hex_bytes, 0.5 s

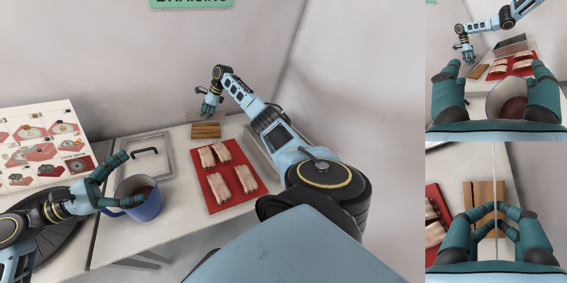R -39 437 617, -38 93 -1, -3 0 100, 0, tips 19 -7 130, 19 6 130, -19 6 130, -19 -7 130. L -224 349 201, 82 5 57, 51 39 -77, 112, tips 19 66 131, 19 -66 131, -19 -66 131, -19 66 131. Base. Camera 534, 0 72 69, 100 0 0

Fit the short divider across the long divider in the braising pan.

5B76644618577FD76CFFA80083D7CE8007B47A78007B67A780083F7B4803803802800800800000800800800800800800800800800800800800800800800
